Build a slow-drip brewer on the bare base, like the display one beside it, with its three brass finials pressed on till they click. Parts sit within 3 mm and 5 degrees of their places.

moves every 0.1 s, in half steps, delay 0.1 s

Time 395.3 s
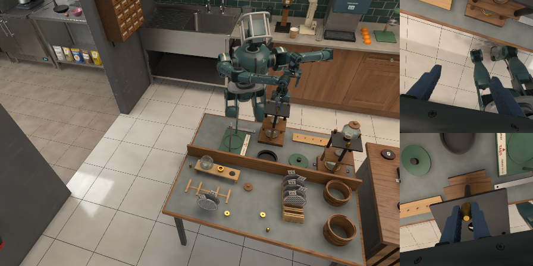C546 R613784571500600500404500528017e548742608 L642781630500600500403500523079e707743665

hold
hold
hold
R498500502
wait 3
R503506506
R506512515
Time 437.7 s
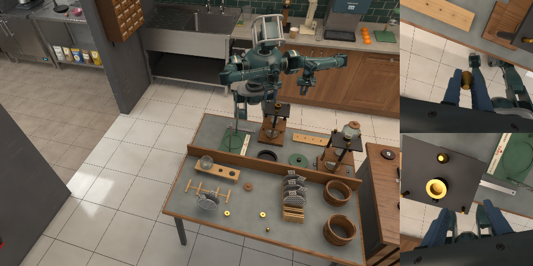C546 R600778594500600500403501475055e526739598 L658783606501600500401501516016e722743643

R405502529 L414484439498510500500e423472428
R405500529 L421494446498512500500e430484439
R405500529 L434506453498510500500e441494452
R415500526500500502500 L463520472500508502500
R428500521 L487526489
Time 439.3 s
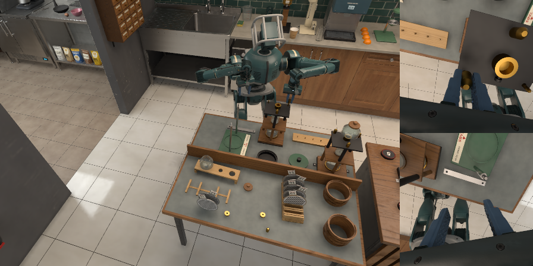C546 R561778605500600500403500475055e490747617 L634786590500600500404500528016e702739623

L505508513
hold
hold
hold
hold
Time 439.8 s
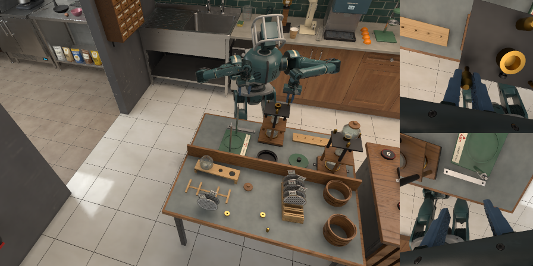C546 R561778605500600500403500475055e490747617 L635787593501600500404501528016e703740624

hold
L500510500
L498520500500500502500
L498532500
L500536500
L500524500
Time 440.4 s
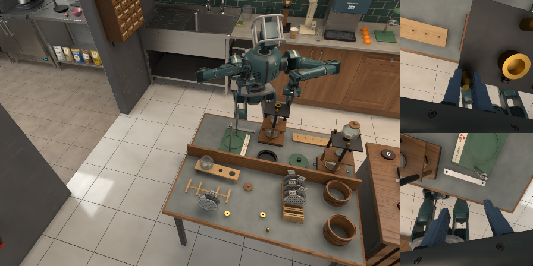C546 R561778606500600500403500475055e490747617 L635793593500600500404500528016e704742624

hold
hold
L500508500
L502516500
L502524500
L500532500
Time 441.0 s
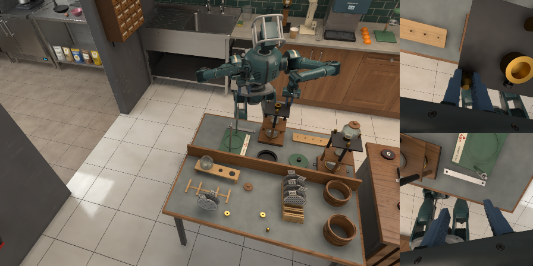C546 R561778606500600500403500475055e490747617 L635795593500600499404500527016e704743623

hold
L502532500
hold
hold
hold
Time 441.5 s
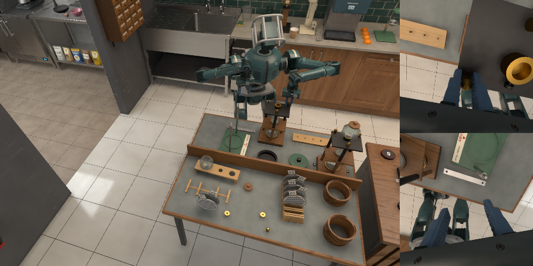C546 R561778606500600500403500475055e490747617 L635795593500600498404500527017e705744623

L502518500e498500500
L502508500
R500500498 L500498502
L500488502
hold
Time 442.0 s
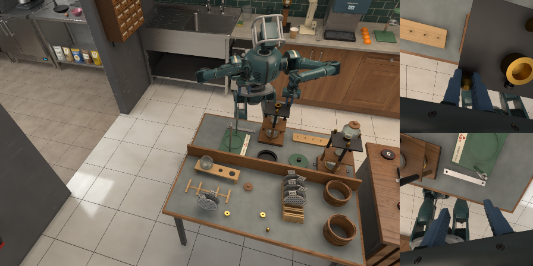C546 R561778605500600500403500475055e490747617 L635795593500600499404500527017e704743624

L500492500
hold
hold
L500490502
L500488502
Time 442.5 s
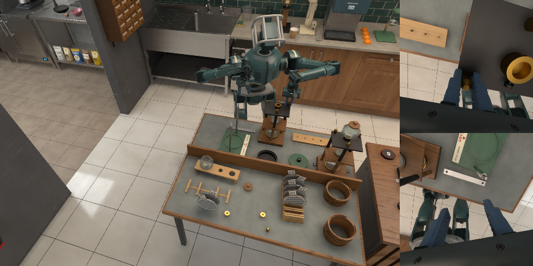C546 R561778605500600500403500475055e490747617 L635794593501600500404501528016e704743623

L500490500
hold
hold
hold
hold
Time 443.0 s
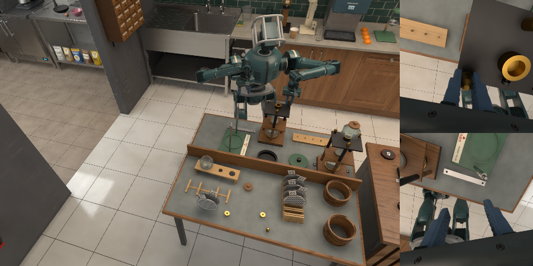C546 R561778606500600500403500475055e490747617 L635792593500600500404500527016e704742624

hold
L500486500
L500472500
L500466498
L500470496
L497476486
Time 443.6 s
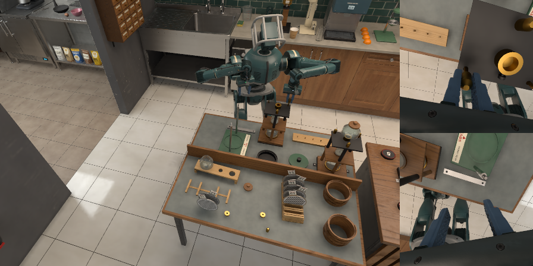C546 R561778606500600500403500475055e490747617 L635787592500600500404500527016e704740624

L494484479
L495492485
hold
R500500500
L500500500
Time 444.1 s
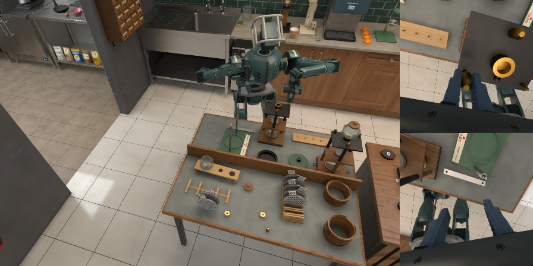C546 R561778606500600500403500475055e490747617 L634784589500600500404500528016e701739623

L500502500
L501510508
L504518517498500500500
L504520517
L505516513
hold
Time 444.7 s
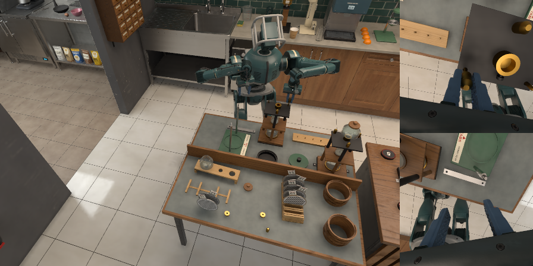C546 R561778606500600500403500475055e490747617 L635787592500600499404501528016e704740624

L500502502
hold
hold
hold
L500510500498500502500e502498502
L500520500
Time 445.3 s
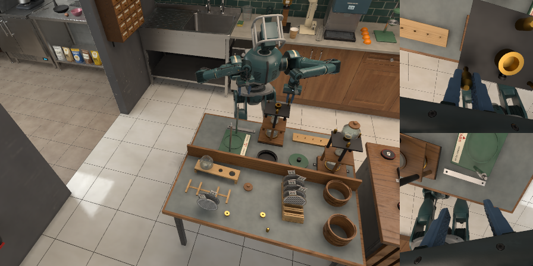C546 R561778606500600500403500475055e490747617 L635788593500600499404500528016e704741624

L502530500
L500536498
L500526500
hold
hold
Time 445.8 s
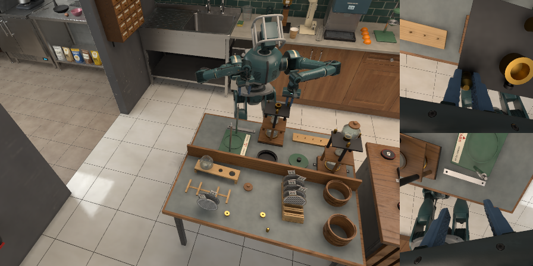C546 R561778605500600500403500475055e490747617 L635795593499600498404500527016e705743624

hold
L500502500500502500510
hold
L500502500500500500500
hold
L500496500
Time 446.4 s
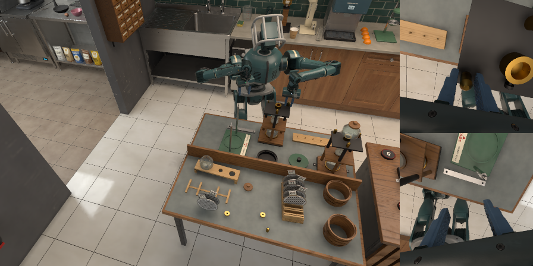C546 R561778606500600500403500475055e490747617 L635795593499600498404500528026e705743624

L500482500
L498468500
L498462502
L498464502
L498478500
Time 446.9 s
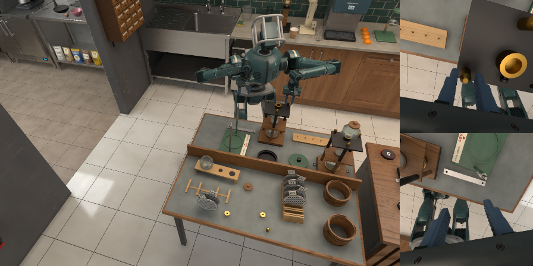C546 R561778606500600500403500475055e490747617 L635790593499600498404500528026e705741624

hold
hold
L500500500500500500473
hold
hold
hold
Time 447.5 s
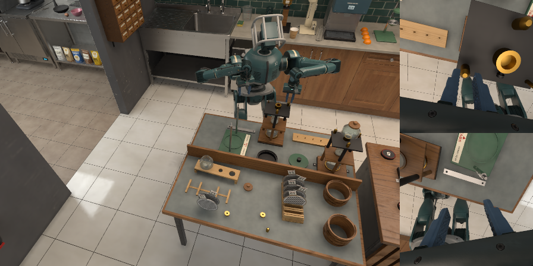C546 R561778606500600500403500475055e490747617 L635787593499600498404500528017e704740624

hold
hold
L500502500
L500512500
L500522500
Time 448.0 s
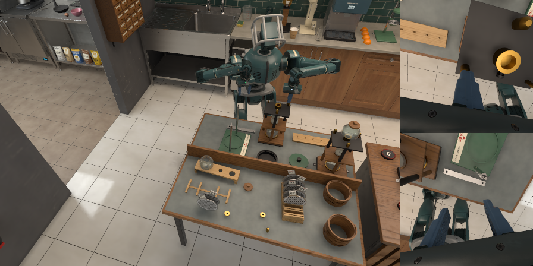C546 R561778606500600500403500475055e490747617 L635787593499600498404500528000e704740624

L502530500
L502538500e502510498
L502538500
L502538500
hold
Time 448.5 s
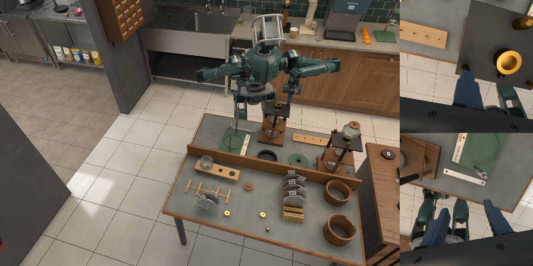C546 R561778606500600500403500475055e490747617 L635788593499600496404500528000e704740625

hold
L502520498
L502506498504500500525
L500502498
hold
hold
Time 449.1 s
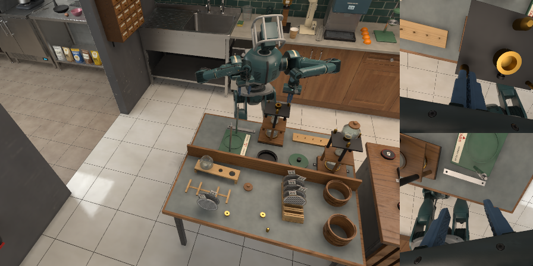C546 R561778605500600500403500475055e490747617 L635787593499600498404500528007e704740625

hold
hold
L502506500
L502516500
L502530500
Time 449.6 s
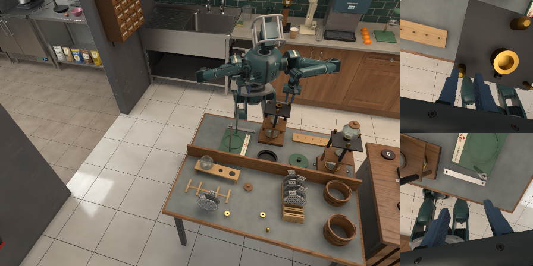C546 R561778606500600500403500475055e490747617 L634787593499600498404500528025e704740625

L502542500
L504554500504500498475
L504556498
L502502496502500502505
L503504494500500500500
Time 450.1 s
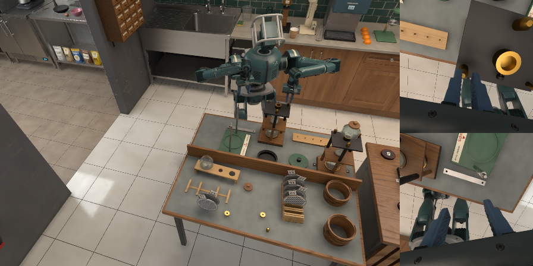C546 R561778606500600500403500475055e490747617 L635788593500600495404502527007e704740625

hold
hold
hold
L500498500504500502493
L502498504506500503511
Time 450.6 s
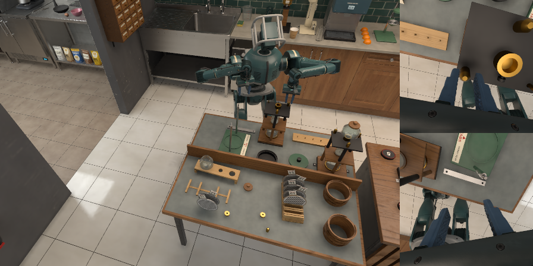C546 R561778606500600500403500475055e490747617 L635788592500600495404502527025e704740624

L502498504508500501500
L502500504506500501500
L500502502504500500500
hold
L500500500
